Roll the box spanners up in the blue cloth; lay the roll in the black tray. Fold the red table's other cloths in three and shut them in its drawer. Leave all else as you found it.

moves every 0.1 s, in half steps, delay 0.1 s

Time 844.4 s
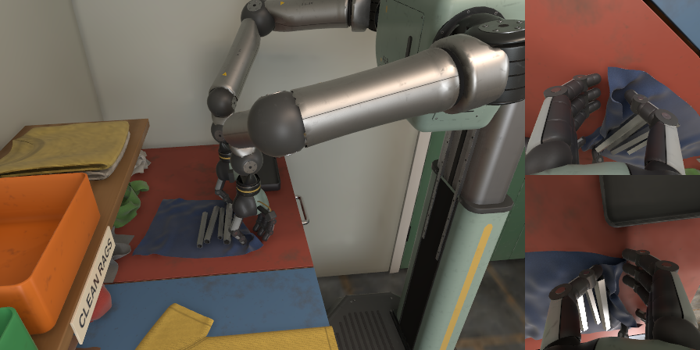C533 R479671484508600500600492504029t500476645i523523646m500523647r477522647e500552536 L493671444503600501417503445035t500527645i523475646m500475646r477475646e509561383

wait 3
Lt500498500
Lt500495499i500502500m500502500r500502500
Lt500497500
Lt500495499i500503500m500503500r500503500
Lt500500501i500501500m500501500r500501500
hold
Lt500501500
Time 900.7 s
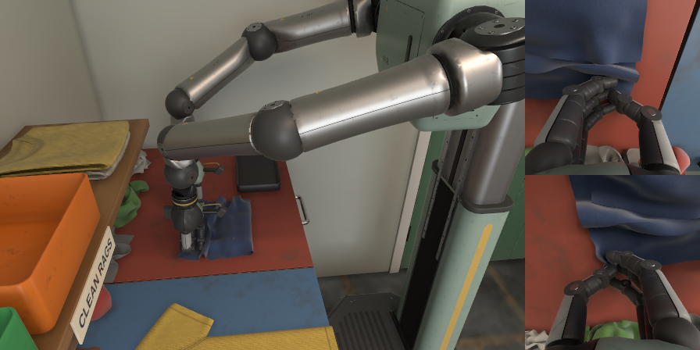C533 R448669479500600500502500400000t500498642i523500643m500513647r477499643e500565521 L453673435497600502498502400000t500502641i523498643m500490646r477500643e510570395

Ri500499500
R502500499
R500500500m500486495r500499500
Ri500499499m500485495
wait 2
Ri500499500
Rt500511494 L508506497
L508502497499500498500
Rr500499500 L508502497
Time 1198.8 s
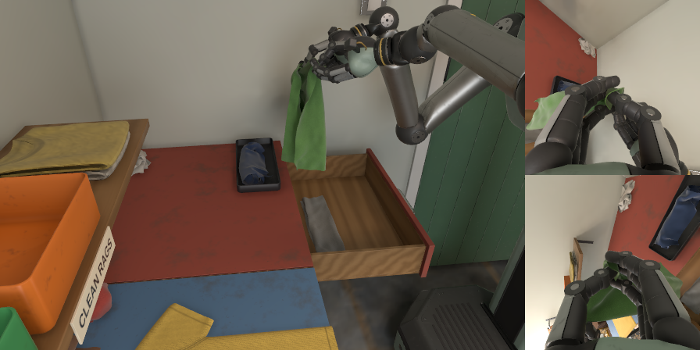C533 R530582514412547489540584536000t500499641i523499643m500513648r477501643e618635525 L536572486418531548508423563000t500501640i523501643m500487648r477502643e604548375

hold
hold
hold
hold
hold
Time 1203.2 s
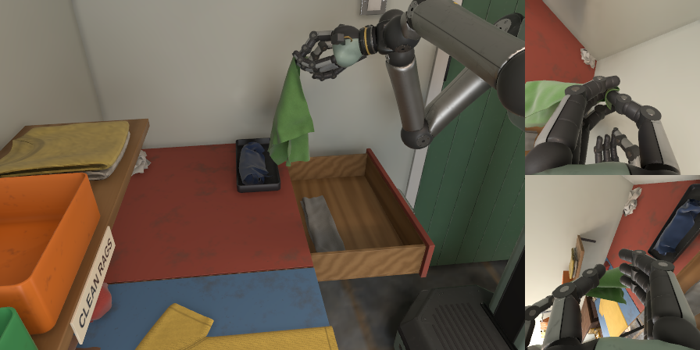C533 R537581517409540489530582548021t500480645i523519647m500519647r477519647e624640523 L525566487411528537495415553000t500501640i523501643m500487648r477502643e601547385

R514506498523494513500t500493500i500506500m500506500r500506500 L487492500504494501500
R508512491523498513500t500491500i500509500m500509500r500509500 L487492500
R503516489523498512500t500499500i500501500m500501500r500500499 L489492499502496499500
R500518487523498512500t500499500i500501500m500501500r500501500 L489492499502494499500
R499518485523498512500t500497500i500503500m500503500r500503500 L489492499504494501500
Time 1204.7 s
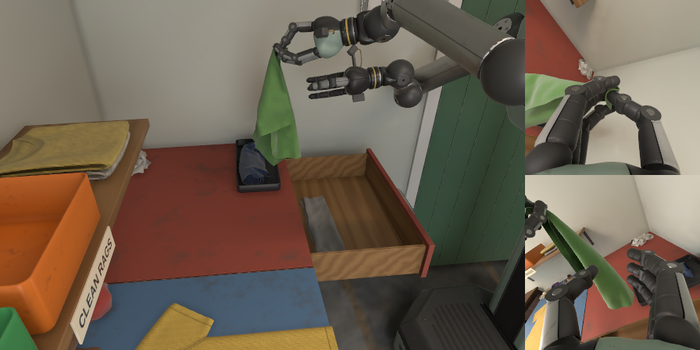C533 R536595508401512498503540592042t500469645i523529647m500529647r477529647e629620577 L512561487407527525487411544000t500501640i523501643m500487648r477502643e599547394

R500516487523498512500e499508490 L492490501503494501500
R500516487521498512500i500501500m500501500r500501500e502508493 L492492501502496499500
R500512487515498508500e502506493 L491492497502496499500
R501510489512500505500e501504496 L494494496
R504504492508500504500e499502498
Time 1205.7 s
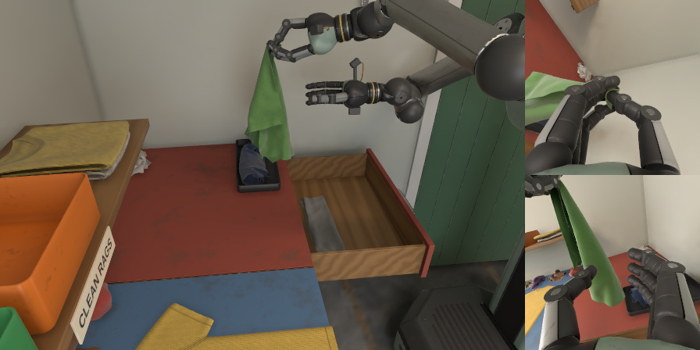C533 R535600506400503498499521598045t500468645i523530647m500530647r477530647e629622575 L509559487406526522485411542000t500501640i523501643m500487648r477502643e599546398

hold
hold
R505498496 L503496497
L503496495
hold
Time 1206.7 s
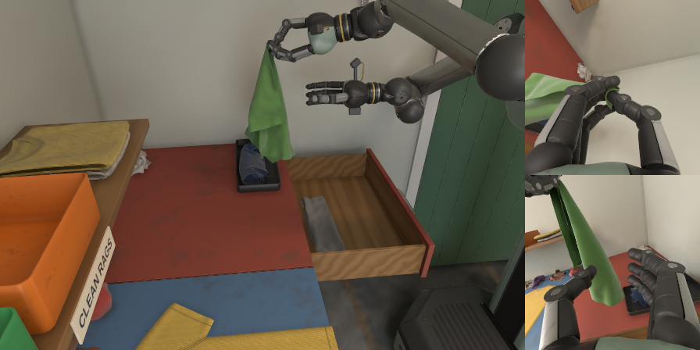C533 R536600505400503498499521598045t500468645i523530647m500530647r477530647e629622575 L509559487406526522485411542000t500501640i523501643m500487648r477502643e599546397

hold
hold
hold
hold
hold
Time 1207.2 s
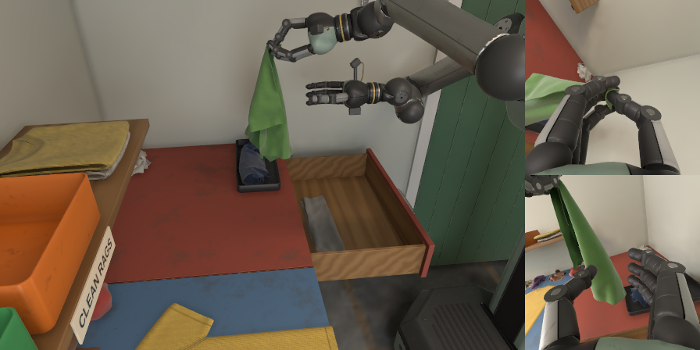C533 R536600505400503498499521598045t500468645i523530647m500530647r477530647e629622575 L509559487406526522485411542000t500501640i523501643m500487648r477502643e599546397

hold
hold
hold
hold
hold
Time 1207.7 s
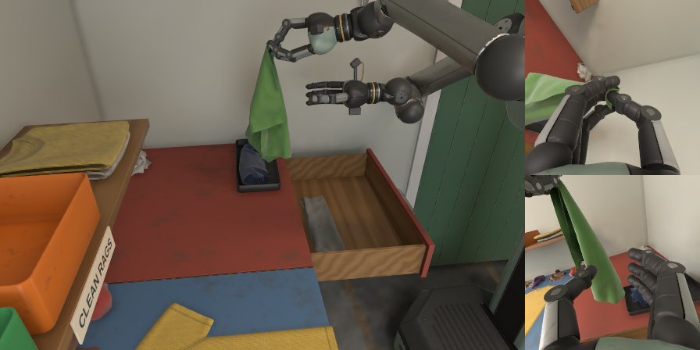C533 R536600505400503498499521598045t500468645i523530647m500530647r477530647e629622575 L509559487406526522485411542000t500501640i523501643m500487648r477502643e599546397

hold
hold
hold
hold
hold
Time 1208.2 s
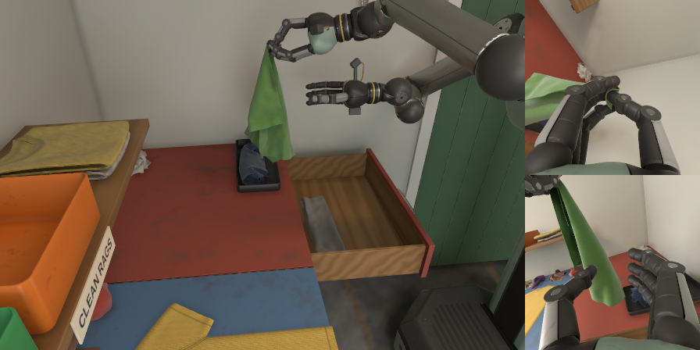C533 R536600505400503498499521598045t500468645i523530647m500530647r477530647e629622575 L509559487406526522485411542000t500501640i523501643m500487648r477502643e599546397

hold
hold
hold
hold
hold
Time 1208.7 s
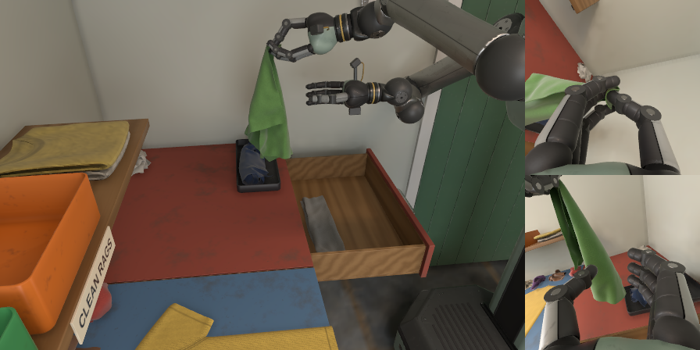C533 R536600505400503498499521598045t500468645i523530647m500530647r477530647e629622575 L509559487406526522485411542000t500501640i523501643m500487648r477502643e599546397

hold
hold
hold
hold
hold
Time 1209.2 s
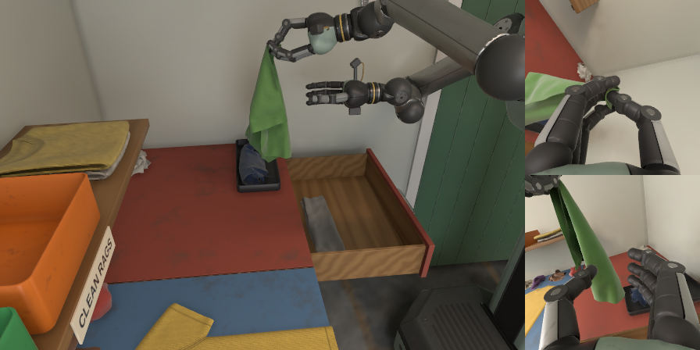C533 R536600505400503498499521598045t500468645i523530647m500530647r477530647e629622575 L509559487406526522485411542000t500501640i523501643m500487648r477502643e599546397

hold
hold
hold
hold
hold
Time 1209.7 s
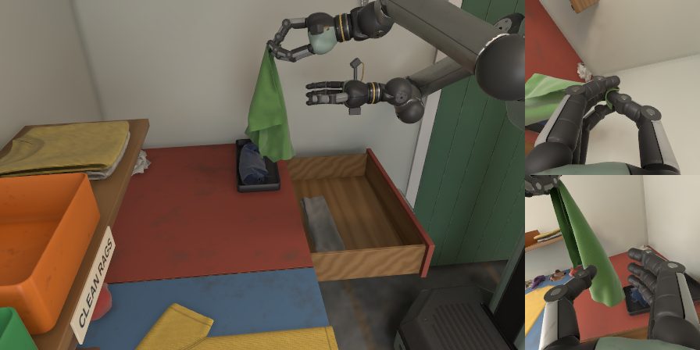C533 R536600505400503498499521598045t500468645i523530647m500530647r477530647e629622575 L509559487406526522485411542000t500501640i523501643m500487648r477502643e599546397

hold
hold
hold
hold
hold
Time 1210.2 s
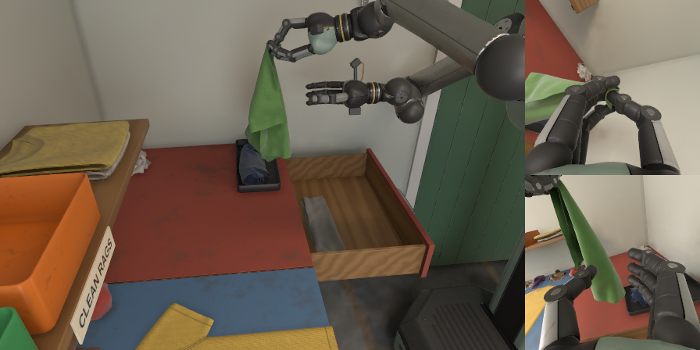C533 R536600505400503498499521598045t500468645i523530647m500530647r477530647e629622575 L509559487406526522485411542000t500501640i523501643m500487648r477502643e599546397

hold
hold
hold
hold
hold
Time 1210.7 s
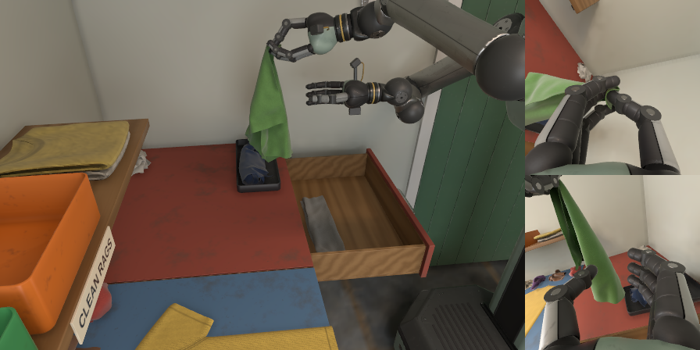C533 R536600505400503498499521598045t500468645i523530647m500530647r477530647e629622575 L509559487406526522485411542000t500501640i523501643m500487648r477502643e599546397

hold
hold
hold
L503498497502500499500
L503498497506498498500
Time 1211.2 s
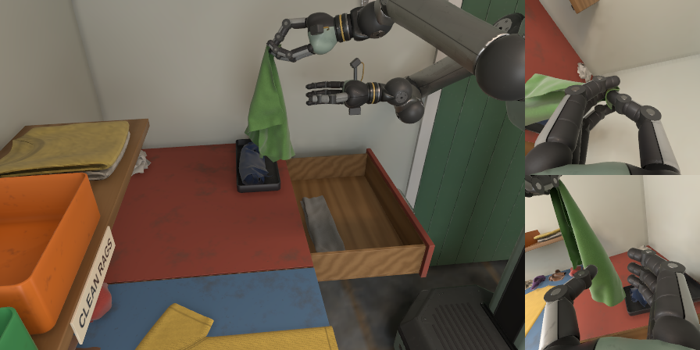C533 R536600505400503498499521598045t500468645i523530647m500530647r477530647e629622575 L509559487406526522485411542000t500501640i523501643m500487648r477502643e599546397

L503498497510498497500
L504498499513498496500
L502496499517498494500
L502496499521496493500
L504498499523496494500
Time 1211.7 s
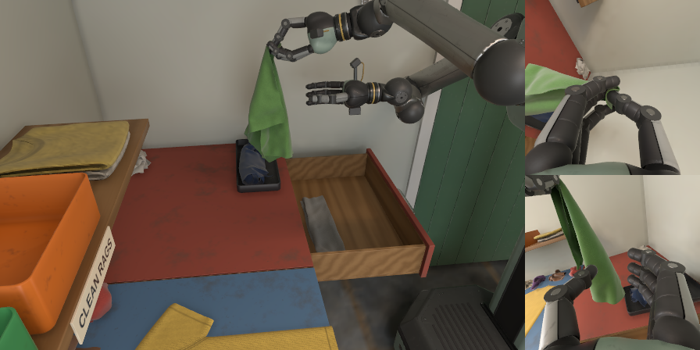C533 R536600505400503498499521598045t500468645i523530647m500530647r477530647e629622575 L509559487407528523480407531000t500501640i523501643m500487648r477502643e599548397

L504498499523498494500
L501498497523498493500
L501496497523496493500
L504498499523496493500
L504496499523496493500t500491496
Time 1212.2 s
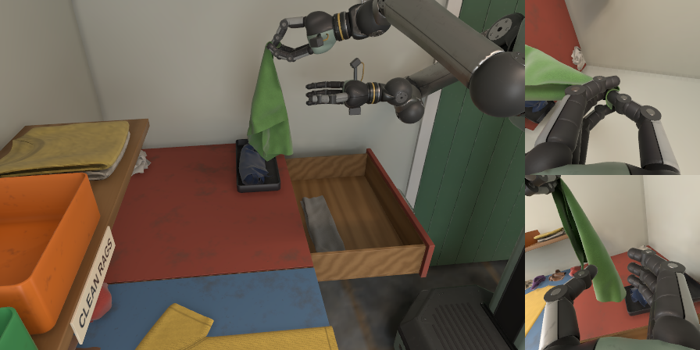C533 R536600505400503498499521598045t500468645i523530647m500530647r477530647e629622575 L509559487408529526472404507000t500501640i523501643m500487648r477502643e598554396

L501496497523496494500
L501498497523498494500r500501500
L502498499523498493500t500491495i500501500m500516494
L504496499523496493500m500517494
L504498501523496493500t500491495
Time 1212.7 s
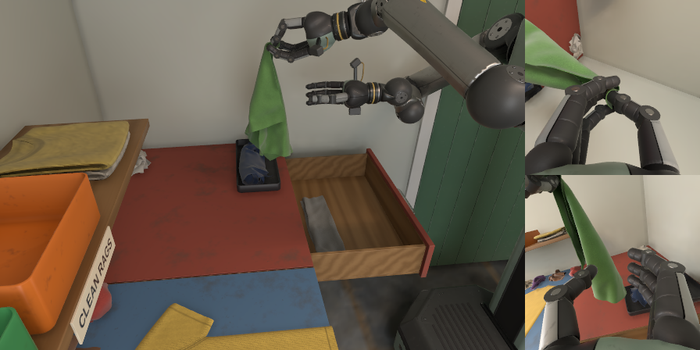C533 R536600505400503498499521598045t500468645i523530647m500530647r477530647e629622575 L508559487409529529466407486000t500500641i523501643m500486648r477502643e597558396

L502496499523498493500i500501500r500501500
L501498497523498493500
L503498497523496494500t500490495
L504498499523496494500m500518493
L502496499523496493500i500501500
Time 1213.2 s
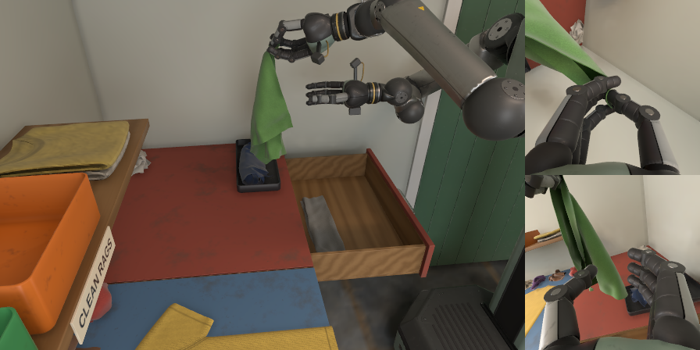C533 R536600505400503498499521598045t500468645i523530647m500530647r477530647e629622575 L508559488410528532461414467000t500500641i523502643m500486649r477503643e597562395

L502496499523496493500r500501500
L504498499523498493500
L504498499523498493500
L501498497523496493500m500519493
L502498499523496494500
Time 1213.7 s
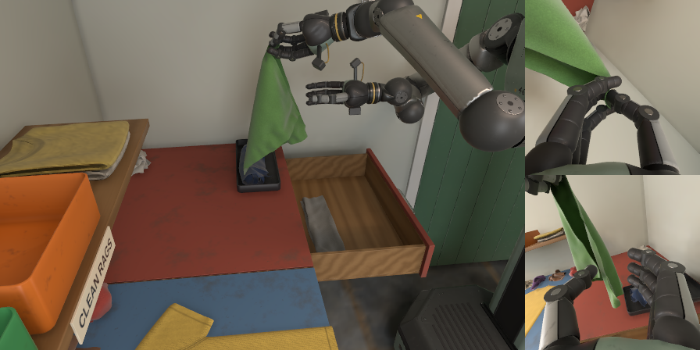C533 R536600505400503498499521598045t500468645i523530647m500530647r477530647e629622575 L508559488411528536456426449000t500499641i523503643m500486649r477504643e597567395

L502496499523496494500
L502498499523496493500t500490494i500501499
L504496499523498493500
L504498499523498493500e502516499
L503498497523496494500
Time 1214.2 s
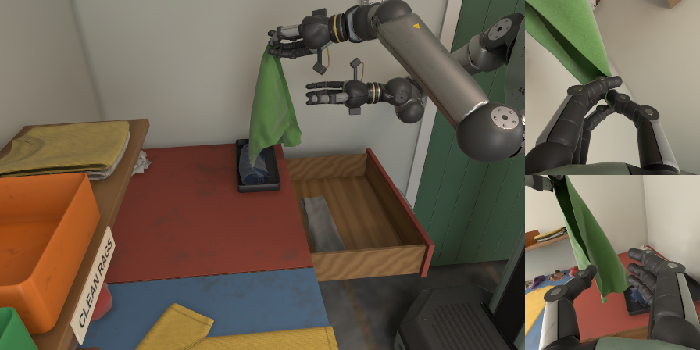C533 R536600505400503498499521598045t500468645i523530647m500530647r477530647e629622575 L508559488411526538454442433000t500500641i523504642m500486649r477504643e597573395

L502496499523496494500
L502498499523498493500
L502498499525498492500
L504498499523496493500
L504498499523496493500
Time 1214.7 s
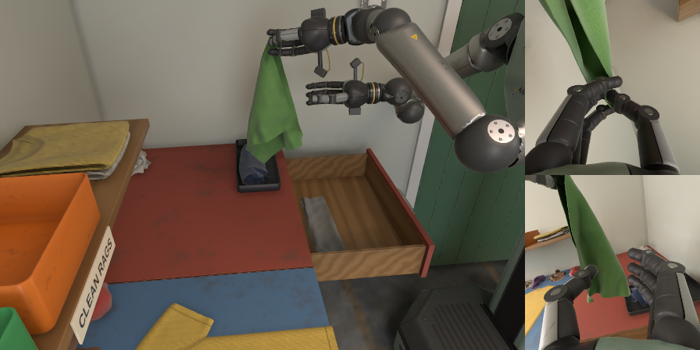C533 R536600505400503498499521598045t500468645i523530647m500530647r477530647e629622575 L508558489412523541453462421000t500499641i523504642m500486649r477504643e597578395

L502496499523496494500
L502498499522498495500
L504496499515498495500
L503498497510498497500
hold
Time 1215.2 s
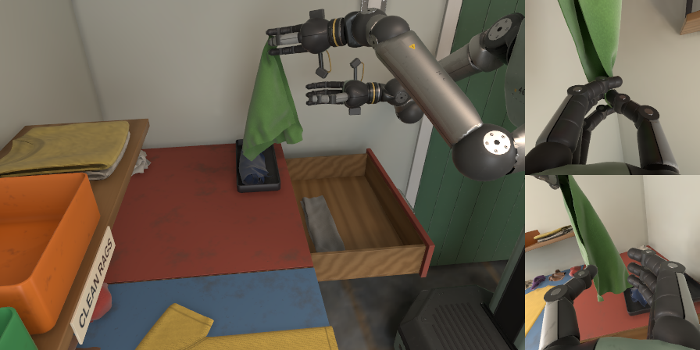C533 R536600505400503498499521598045t500468645i523530647m500530647r477530647e629622575 L508558489412521542454479414000t500499641i523504642m500486649r477504643e598583396

L504498499502500499500
hold
hold
hold
hold
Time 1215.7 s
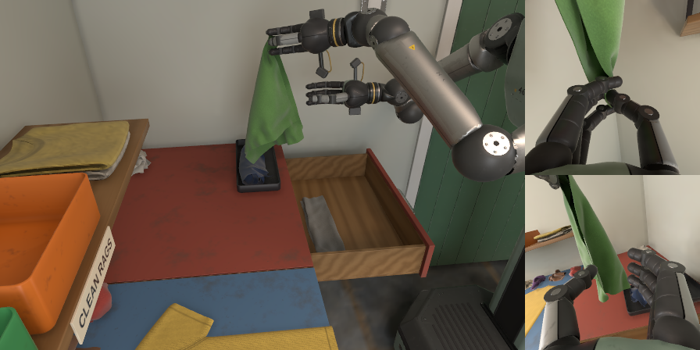C533 R536600505400503498499521598045t500468645i523530647m500530647r477530647e629622575 L508558489412521542454480413000t500499641i523504642m500486649r477504643e598583396

hold
hold
hold
hold
hold
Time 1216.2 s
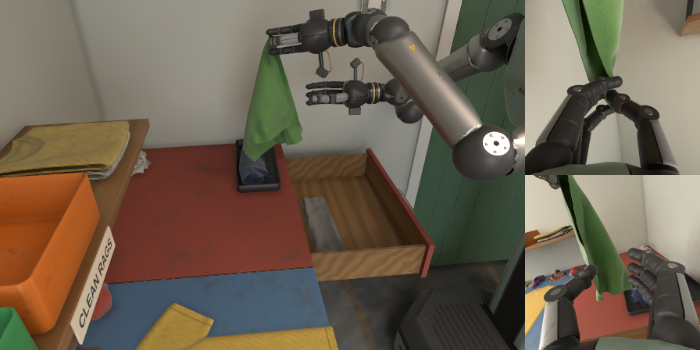C533 R536600505400503498499521598045t500468645i523530647m500530647r477530647e629622575 L508558489412521542454480413000t500499641i523504642m500486649r477504643e598583396

hold
hold
hold
hold
hold
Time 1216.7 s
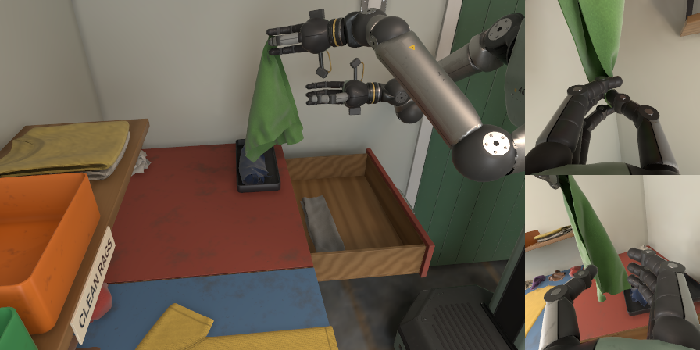C533 R536600505400503498499521598045t500468645i523530647m500530647r477530647e629622575 L508558489412521542454480413000t500499641i523504642m500486649r477504643e598583396

hold
hold
hold
hold
hold
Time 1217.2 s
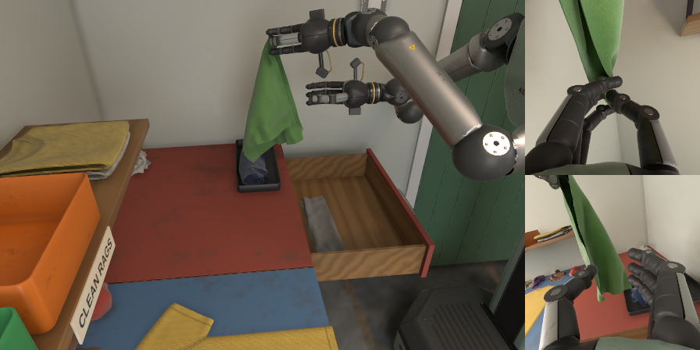C533 R536600505400503498499521598045t500468645i523530647m500530647r477530647e629622575 L508558489412521542454480413000t500499641i523504642m500486649r477504643e598583396

hold
hold
hold
hold
hold
hold
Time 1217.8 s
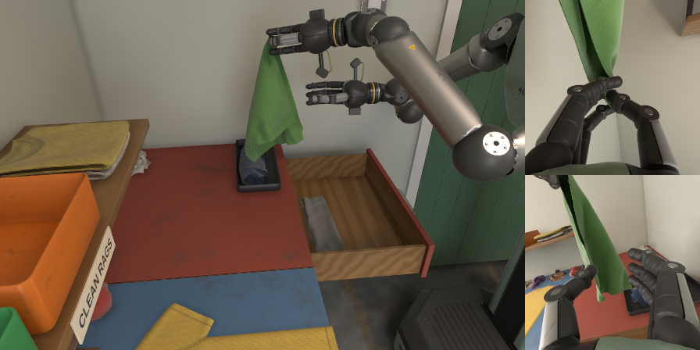C533 R536600505400503498499521598045t500468645i523530647m500530647r477530647e629622575 L508558489412521542454480413000t500499641i523504642m500486649r477504643e598583396

hold
hold
hold
L503496495497502499500
L503496495497504497500
L502494493494506496500
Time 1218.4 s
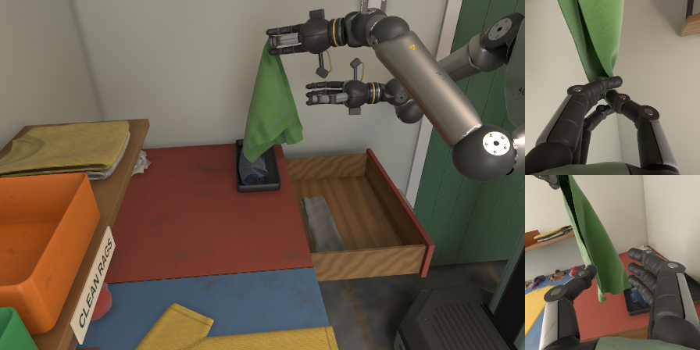C533 R536600505400503498499521598045t500468645i523530647m500530647r477530647e629622575 L508558489412522543453480414000t500499641i523504642m500486649r477504643e598583396

L502494493492508494500
L501494491491510492500
L503494491491510490500
L503494491489510491500
L504494492489512491500
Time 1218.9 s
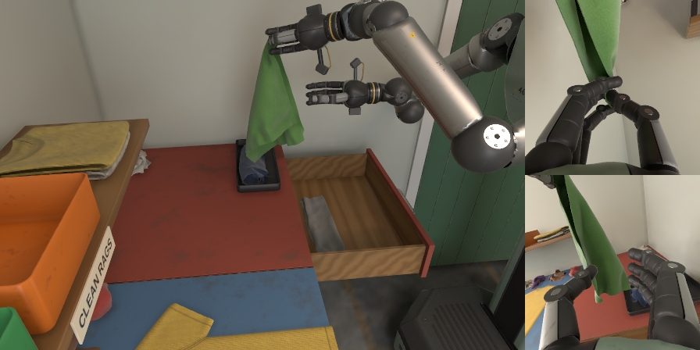C533 R536600505400503498499521598045t500468645i523530647m500530647r477530647e629622575 L508557487418531548445477420000t500499641i523504642m500486649r477504643e597578398

L501494491491512490500
L501492491491510492500
L503492491489510493500
L503492491489510491500
R503496497 L503494491491510490500
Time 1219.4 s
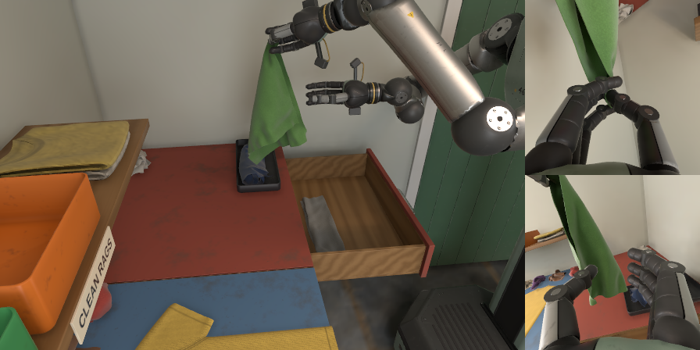C533 R536600505400503498499521598045t500468645i523530647m500530647r477530647e629622575 L507556486425541552436474428000t500499641i523504642m500486649r477504643e596571400

L504494492491510490500
L501494491489510491500
R503498497 L501494491489510493500
L503494491491510492500
L503494491491510490500
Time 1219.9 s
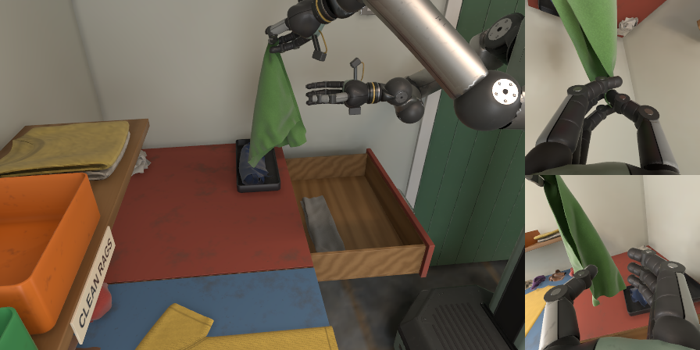C533 R535599505400503498499521598045t500468645i523530647m500530647r477530647e629623575 L507556484435553554426473438000t500499641i523504642m500486649r477504643e597559403

L501492491489512491500
L502494493489510491500
L504494492489510491500
L504494492489510493500
L504494492491510492500
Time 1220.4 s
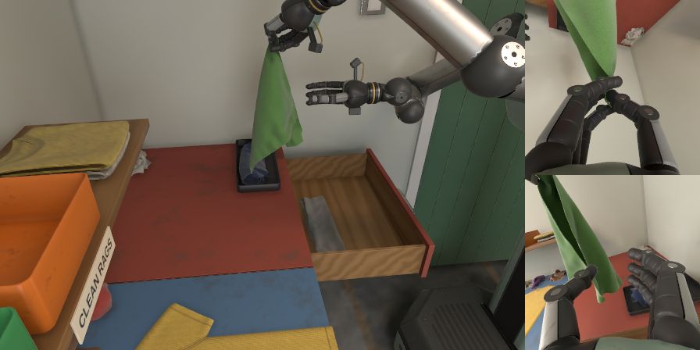C533 R535600505400503498499521598045t500468645i523530647m500530647r477530647e629623575 L507555483444562555419474447000t500499641i523504642m500486649r477504643e599548409

L501488489492508494500
L495478485e535432556
L506494492495504497500e533444550
L517520501496506493500e523466532
L513512500
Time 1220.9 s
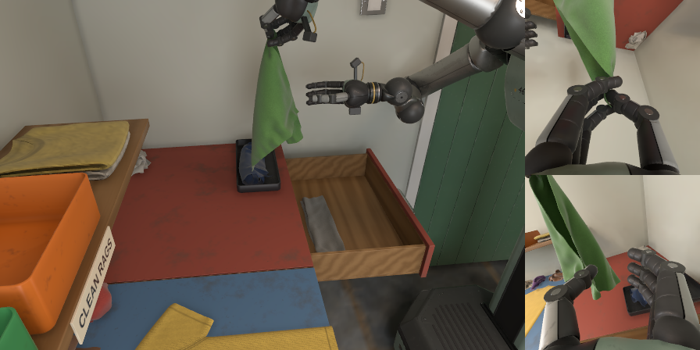C533 R536599505400503498499521598045t500468645i523530647m500530647r477530647e629623575 L506553481452569554414475456000t500499641i523504642m500486649r477504643e607529423

hold
L506500494500498500500
hold
hold
hold
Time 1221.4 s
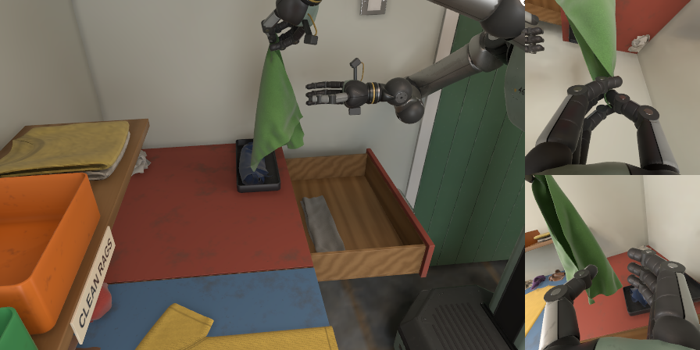C533 R535599505400503498499521598045t500468645i523530647m500530647r477530647e629623575 L507554481453569554414475456000t500499641i523504642m500486649r477504643e607529423

hold
hold
hold
hold
hold
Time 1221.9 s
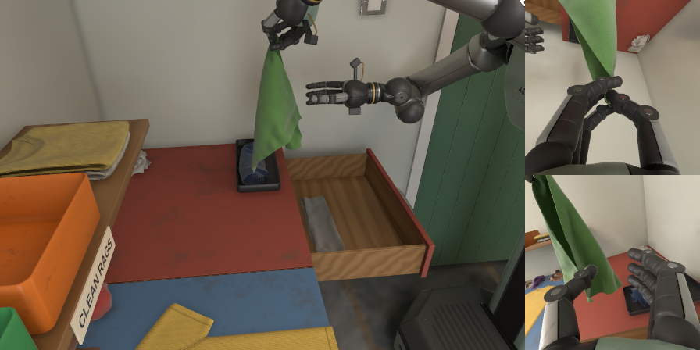C533 R535599505400503498499521598045t500468645i523530647m500530647r477530647e629623575 L507554481452569554414475456000t500499641i523504642m500486649r477504643e607529423

hold
hold
hold
hold
hold
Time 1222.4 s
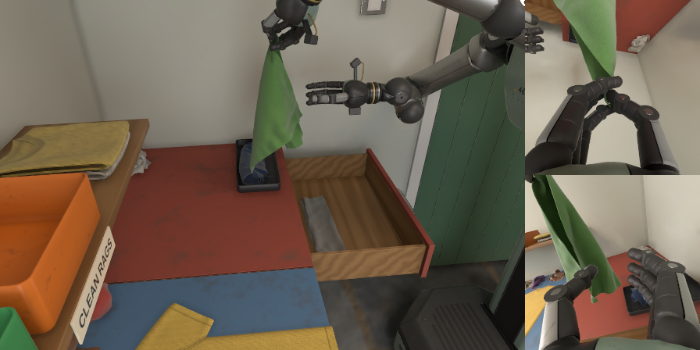C533 R535599505400503498499521598045t500468645i523530647m500530647r477530647e629623575 L507554481452569554414475456000t500499641i523504642m500486649r477504643e607529423

hold
hold
hold
hold
hold
